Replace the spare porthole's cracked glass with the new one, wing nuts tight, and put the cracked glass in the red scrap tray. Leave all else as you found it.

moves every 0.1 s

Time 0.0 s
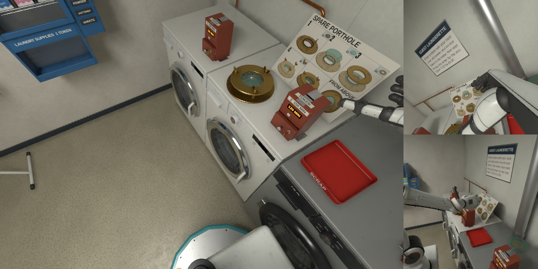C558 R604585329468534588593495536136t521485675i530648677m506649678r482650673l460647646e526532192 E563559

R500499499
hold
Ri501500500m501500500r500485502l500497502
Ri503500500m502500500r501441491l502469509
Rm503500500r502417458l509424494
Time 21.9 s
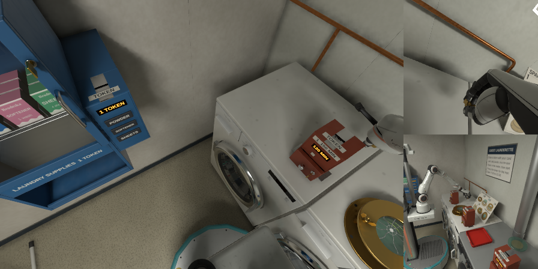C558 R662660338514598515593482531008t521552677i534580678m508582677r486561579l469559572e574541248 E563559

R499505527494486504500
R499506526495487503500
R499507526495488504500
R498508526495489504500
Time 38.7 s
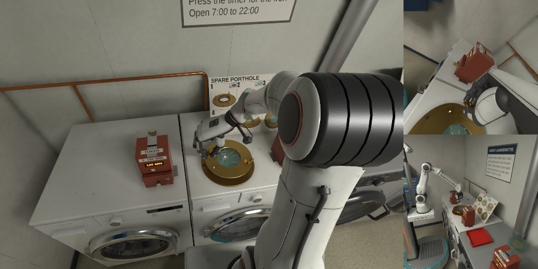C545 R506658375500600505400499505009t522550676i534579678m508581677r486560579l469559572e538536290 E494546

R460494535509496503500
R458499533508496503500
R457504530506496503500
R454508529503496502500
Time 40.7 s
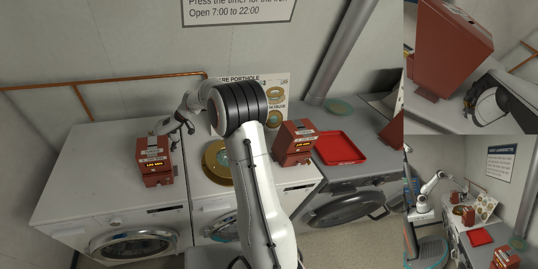C545 R460680396501600500401501490012t521548676i534579678m508582678r486560579l469559572e518558323 E494546

R501493499t500499500i500503500m500503500
R502488501t500498500i500503500m500503500
R508482508501501501500t500492500i500511500m500508500r500500504l500498504
R515478514503504501500t500487500i500516500m500513500r500498505
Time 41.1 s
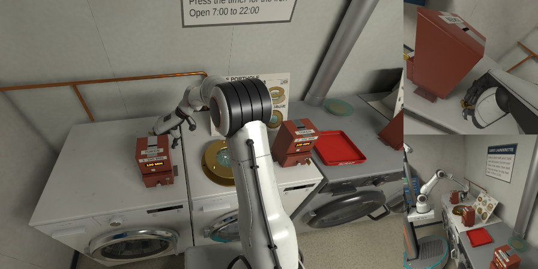C545 R462674399500600501400500491025t521543676i534588678m508589678r486560582l469558574e520557322 E494546

R529474514506507503500t500491500r500496506l501498508
R542472509508509504500m501506500r500498508
R551474501511510505500
R552479494512511505500r500501505l500500502
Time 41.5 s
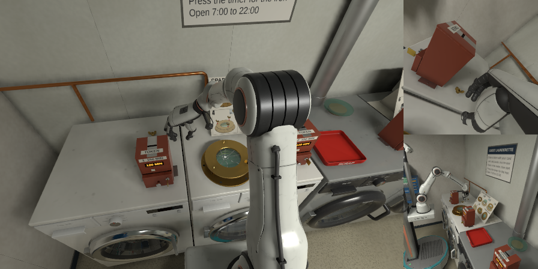C545 R479663403494599516400494505041t521536676i534597678m509598678r486557591l470556581e529547312 E494546

R554483489512512505500r500500503l500500502
R554485487511512504500r500500503l500500502
R553487485508512503500
R554488484505513501500l501499501
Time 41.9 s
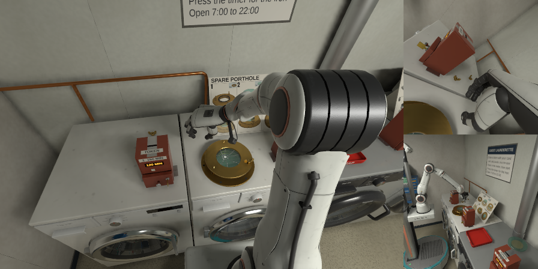C545 R502657398492595532404485522041t521536676i534597678m509598678r486557594l469556583e538538295 E494546

R552489484500513500500l501499501
R551491484495513500500
R552492483490513499500
R552493481487513499500
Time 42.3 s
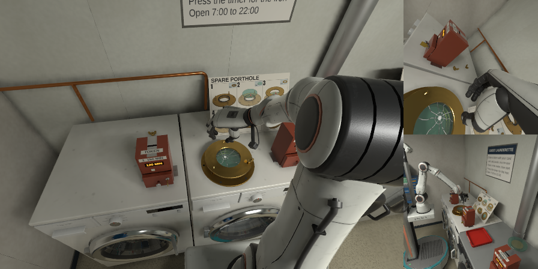C545 R525653391497597525410486541041t521536676i534597678m509598678r486557594l470555584e541535284 E494546

R550495480486512498500
R550498478484512498500
R547502474485511499500
R542506471488509499500
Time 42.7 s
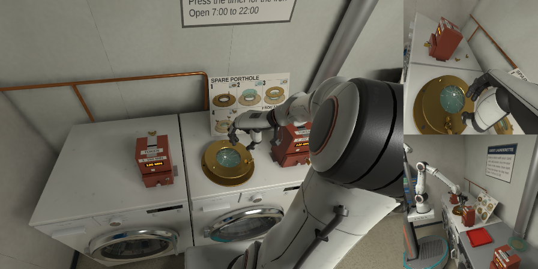C545 R546653380500600506418496558041t521536676i534597678m509598678r486557594l470555584e544534281 E494546

R534510471491507499500
R522511475494505499500
R511507484
hold
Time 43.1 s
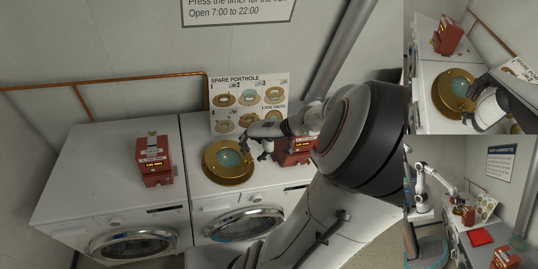C545 R554656371500600500422500563041t521536676i534597678m509598678r486557594l470555584e545534278 E494546

hold
hold
R500500500
hold
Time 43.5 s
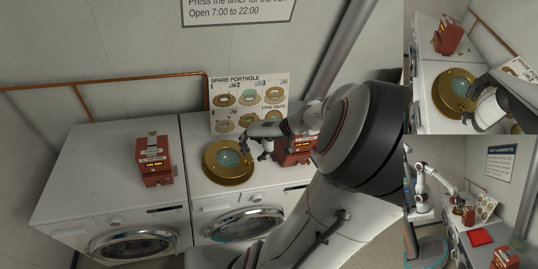C545 R554657371501600499422501563041t521536676i534597678m509598678r486557594l470555584e545534279 E494546

hold
R499500500
hold
hold
hold
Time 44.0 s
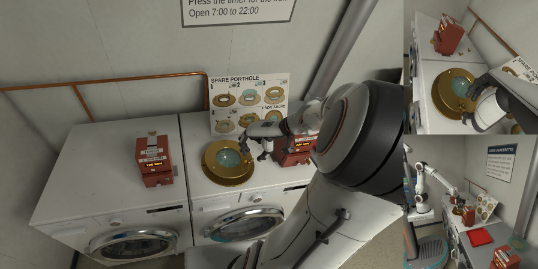C545 R554657372501600499422501563041t521536676i534597678m509598678r486557594l470555584e545534279 E494546

R488500512
R477501525
R474504528
R479507521
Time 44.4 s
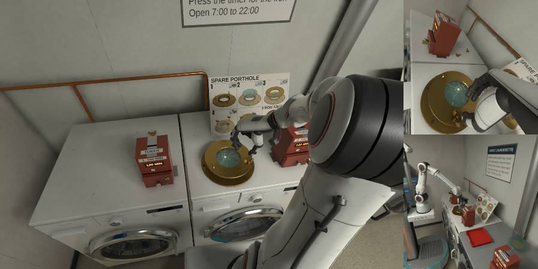C545 R545658381501600498422502562041t521536676i534597678m509598678r486557594l470555584e545535284 E494546

R485518510
R489527499
R490521486
R492507476
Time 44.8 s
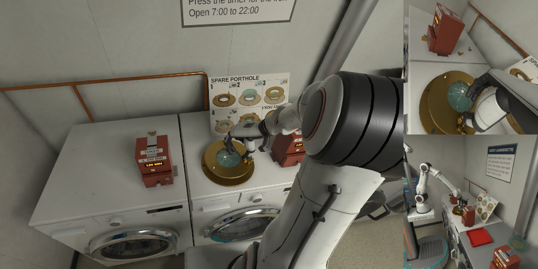C545 R540667379501600499422502562040t519537676i534597678m509598678r486557594l470555584e545536288 E494546

R508499470
R526499473t503498501
R536500497t502496501
R530500524t500495501
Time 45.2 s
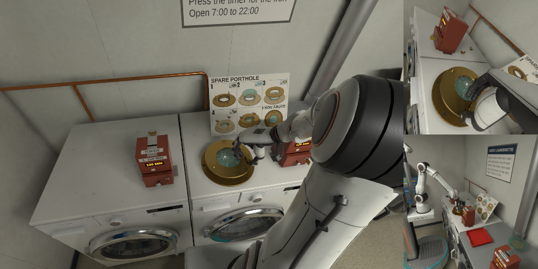C545 R550666374500600500422500563040t524537677i534597678m509598678r486557594l470555584e546535284 E494546

R506500538
R479499534
R463499508t497502499
R464498481t499504499
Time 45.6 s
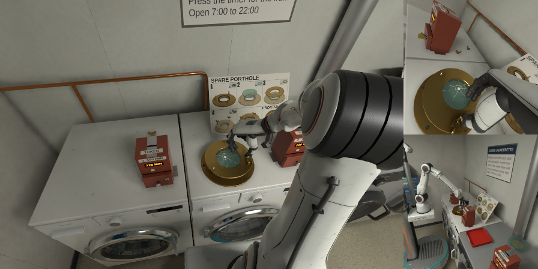C545 R542666382501600498422502562044t519532677i534597678m509598678r486557594l470555584e547537291 E494546

R487498463t501504499
R513499460t503503500
R535500482
R540500510t502498501
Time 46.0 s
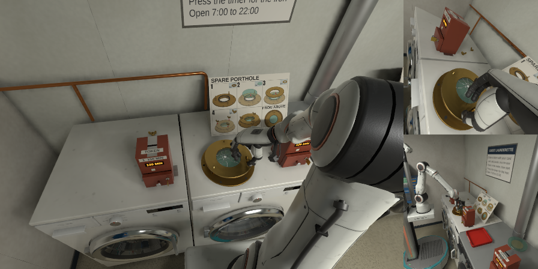C545 R549666373501600500422500563038t523538676i534597678m509598678r486557594l470555584e545534283 E494546

R520500533t500497501
R494500539t498497500
R470499522
R460499497t498502499
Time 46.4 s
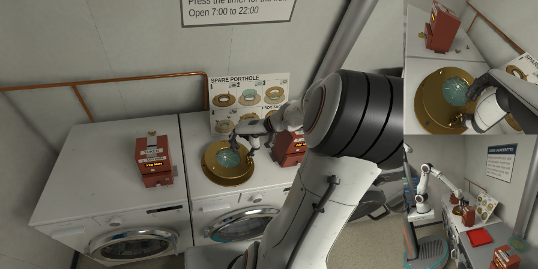C545 R544666383501600498422502562044t520532677i534597678m509598678r486557594l470555584e547537291 E494546

R474498471t500504500
R498498458
R525499471t503501500
R540500494
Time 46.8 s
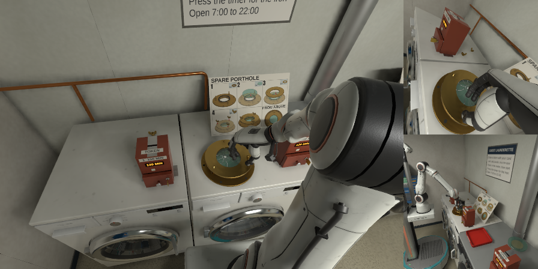C545 R546665372501600500422500563037t523539676i534598678m509598678r486557594l470555584e545534282 E494546

R531500522t500497500
R510500538t499496501
R482500533t497498500
R462499514
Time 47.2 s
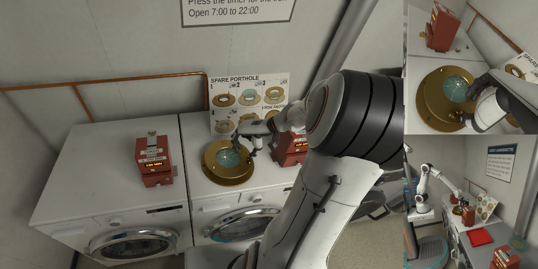C545 R546666383500600498422501562044t521532677i534598678m509598678r486557594l470555584e548537291 E494546

R464498484
R481498462t501504500
R511498461
R535500477
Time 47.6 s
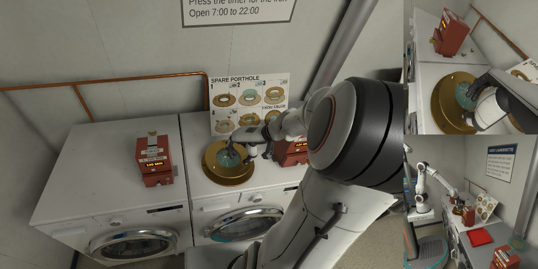C545 R544665372501600500422501563037t521539676i534598678m509598678r486557594l470555584e544534282 E494546

R538500508t501497501
R526501532
R497500538t498497500
R471499528
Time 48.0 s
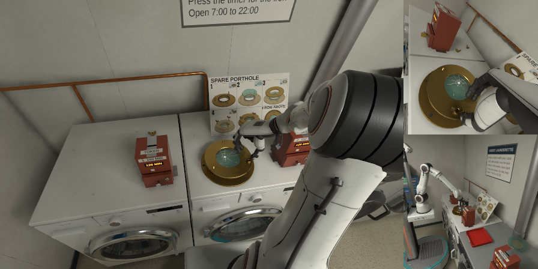C545 R548665383500600498422501563044t522533677i534597678m509598678r486557594l470555584e548537290 E494546

R461498499
R469498473t500503499
R497499462
R521500467t502501500
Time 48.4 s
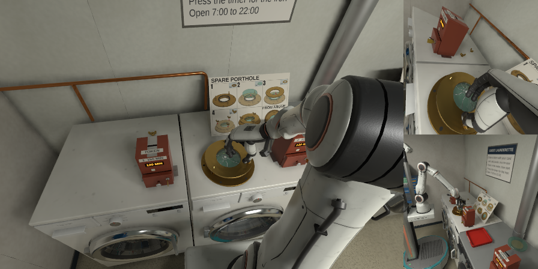C545 R542665374501600500422501563041t521536676i534598678m509598678r486557594l470555584e544534283 E494546

R530500490
R526500508
R516500516
R506500513
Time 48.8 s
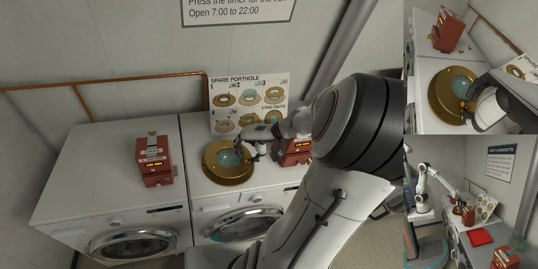C545 R550665376500600499422501563041t521536676i534598678m509598678r486557594l470555584e547535285 E494546

R501499507
R500499502
hold
hold
hold
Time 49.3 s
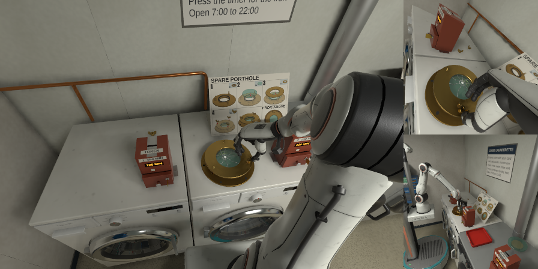C545 R550665377501600499422501563041t521536676i534598678m509598678r486557594l470555584e548536287 E494546

hold
R500499499
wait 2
R502502492t500502500i500497500m500497500
R503504486t500504500i500495500m500495500
R503503487t500504500i500495500m500495500
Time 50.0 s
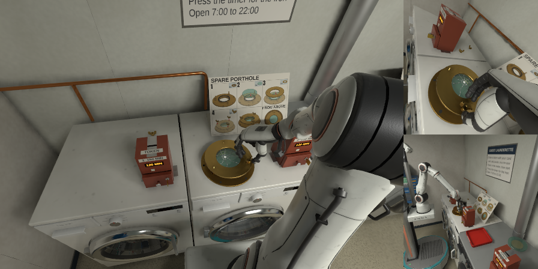C545 R551666374501600499422501563036t521538676i534595678m509595678r486557594l470555584e547535285 E494546

R502502491t500504500i500495500m500495500
Rt500504500i500495500m500495500
R500500498t500504500i500495500m500495500
Rt500504500i500495500m500495500
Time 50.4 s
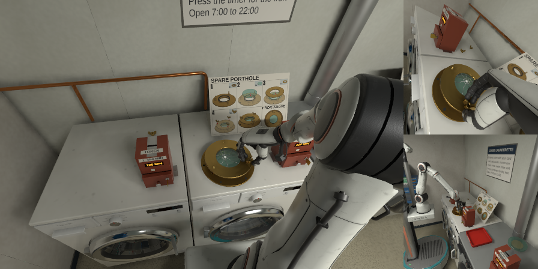C545 R552667372501600499422501563024t521543676i534588678m509588678r486557594l470555584e547535285 E494546

Rt500504500i500495500m500495500
Rt500504500i500495500m500495500
Rt500504500i500495500m500495500
Rt500504500i500495500m500495500
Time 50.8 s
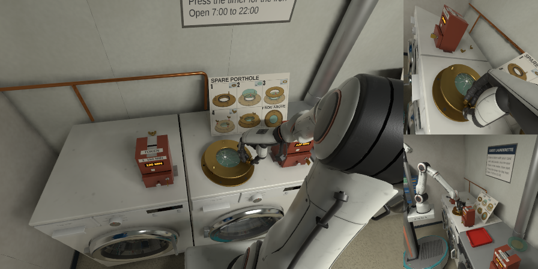C545 R552667372501600499422501563013t521547677i534582678m509582678r486557594l470555584e547535285 E494546

Rt500499500i500494500m500499500
Rt500501500i500499500m500499500
Rt500507498i499498499m499497498r500500498l500500499
Rt501513497i499497498m499494497r500500496l501500496
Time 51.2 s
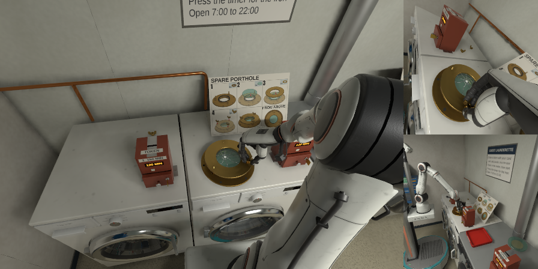C545 R552667372501600499422501563011t521548677i534579678m509581678r486557594l470555584e547535285 E494546

Rt501511497r500500496
Ri499495498r500500496l501501496
Rr500500496l501501496
R500500500500499500500r500500496
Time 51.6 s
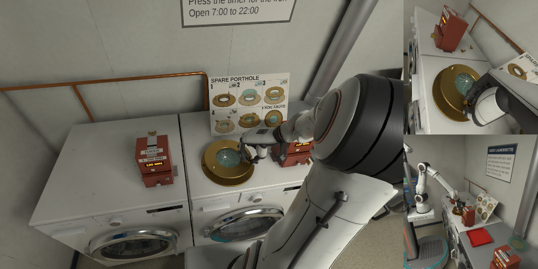C545 R552667372501600499422501563010t521549676i534579678m509581678r486557588l470556579e547535285 E494546

R500499500500493500500r500501496l500501497
R500498499500487500500r499501496l500501497
R501497500500485500500t501510497r499501496l500501497
R500495500500486500500t501512497m500494498r499501496l500501497
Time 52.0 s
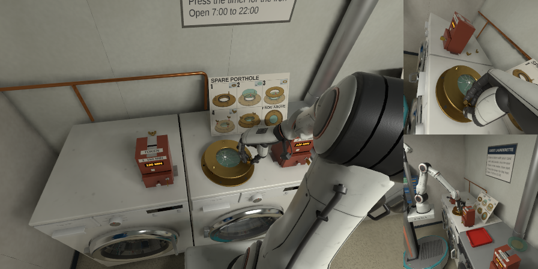C545 R552666372501600500413501550009t521549676i534579678m509581678r486558583l470558575e549536288 E494546

R500492499500490500500t501513496i498494498m500493497
R498489500500494500500r500502498l500501499
R490489506t501513496
R479489514502500501500t501512497i499494498r500502499
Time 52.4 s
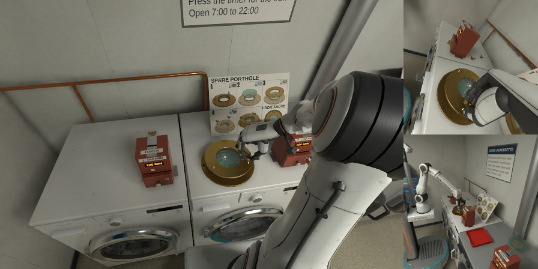C545 R550662373501600500408501540009t521550676i533579678m509581678r486559580l469559573e548536289 E494546

R468492520506502501500t501510497m500494497r499502499
R459495524509503501500i499495498
R456499525512504501500t501511496i499495498
R457501525514504502500t501513496i499494498m499493497
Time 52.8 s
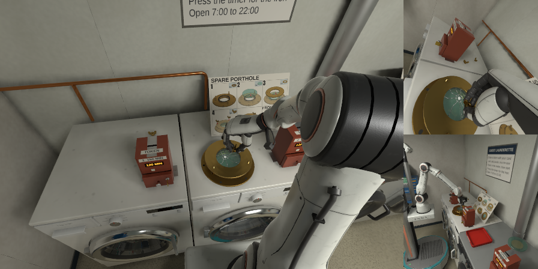C545 R534660384501599511410496543009t521549676i533579678m509581678r485561580l469559572e544536287 E494546

R457503525515504504500
R457505525514504505500
R457506526511504505500
R458507526508504505500
